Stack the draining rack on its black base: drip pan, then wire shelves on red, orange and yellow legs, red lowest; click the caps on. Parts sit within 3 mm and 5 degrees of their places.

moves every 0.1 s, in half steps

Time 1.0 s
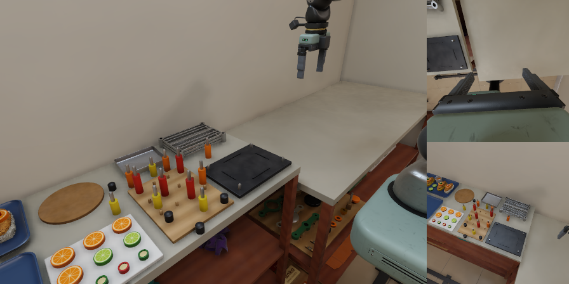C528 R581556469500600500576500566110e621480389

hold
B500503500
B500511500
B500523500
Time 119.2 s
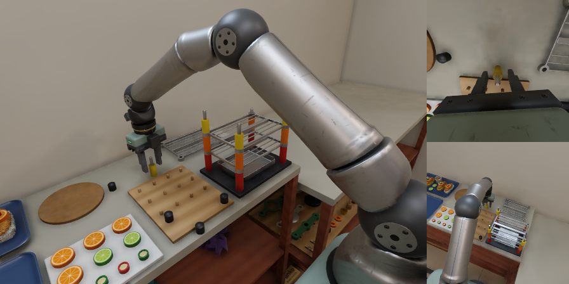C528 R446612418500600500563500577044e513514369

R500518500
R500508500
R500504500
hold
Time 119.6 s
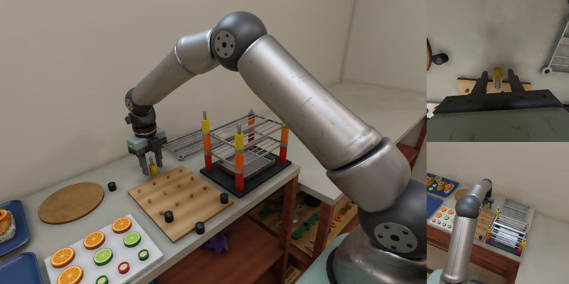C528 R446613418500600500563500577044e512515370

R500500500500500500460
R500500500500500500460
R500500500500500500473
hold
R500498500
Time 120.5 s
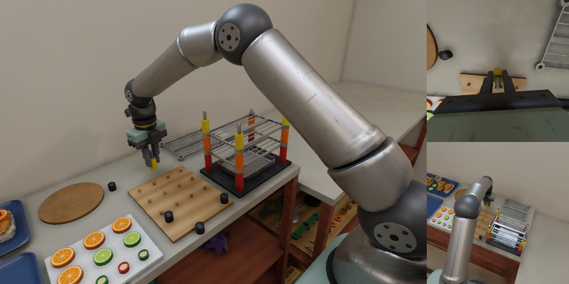C528 R448605418500600500562500578021e514512368

R550428521499490498500
R571430528499482498500
R583438531500474500500
R587446534500468500500
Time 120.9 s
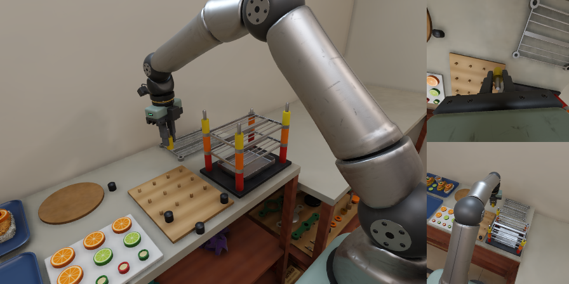C528 R464591424500600500549500587021e526502367

R590450535500466500500
R592454536499466498500
R594456535499466498500
R593458538500466500500
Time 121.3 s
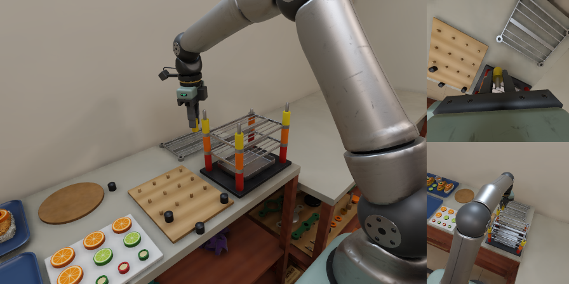C528 R484581432500600500525500597021e539495367

R595456537500466500500
R592456536500466500500
R592458536500466500500
R593460538499468498500
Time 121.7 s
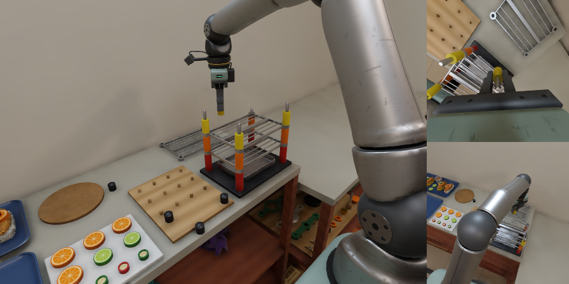C528 R505571440499600500499500600021e550491365

R593460538499470498500
R592462536502474499500
R586468532502482499500
R570478527500490500500
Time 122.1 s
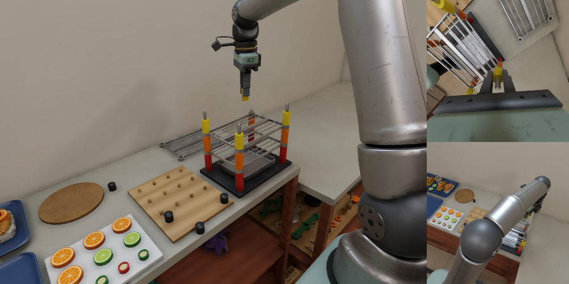C528 R525563448500600500482500598021e558490365

R542492518
R519500509
hold
R501502502
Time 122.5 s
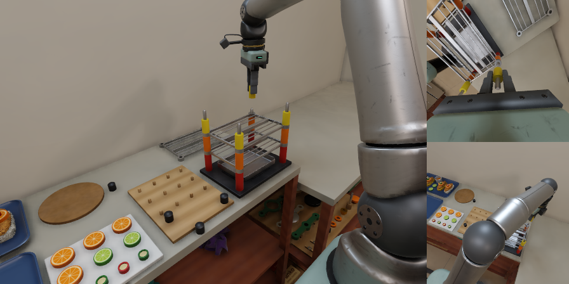C528 R529563450500600500481500598021e560490366

hold
hold
R499500498
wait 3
R500516500
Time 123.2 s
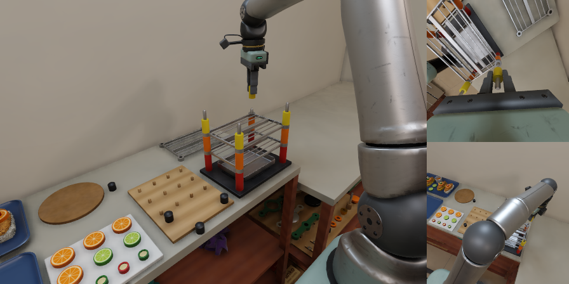C528 R529563450500600500481500598021e560490366

R500532500
R500540500
R500540500
R500534500
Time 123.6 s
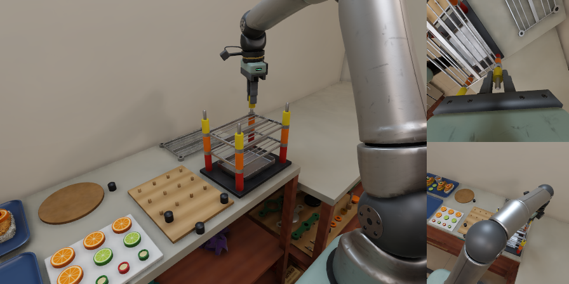C528 R529572450500600500481500598021e559491367

R498528501
R500524500
R500524500
R500522500
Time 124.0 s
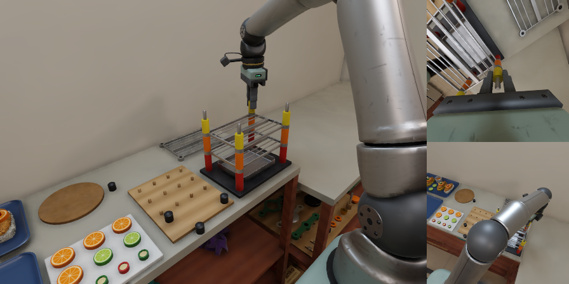C528 R529576450500600500481500598021e559491368

R500516500
R500506500
R500502500
R500500500
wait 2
R500500500500500500524
hold
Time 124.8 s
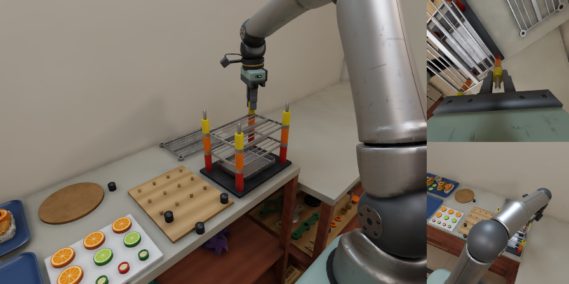C528 R529576450500600500481500598026e559491368

hold
hold
R500490500
R500472500
